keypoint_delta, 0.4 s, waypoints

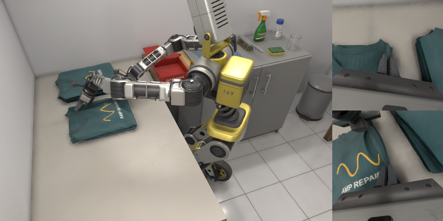R -293 944 1118, -65 73 -23, -16 17 97, 5. L -487 945 1043, -62 75 -21, -13 17 98, 6. Base. Camera 1748, -1 68 73, 100 1 0

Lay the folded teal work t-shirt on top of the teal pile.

R500492501499503505501501496 L499491499502500495500502507
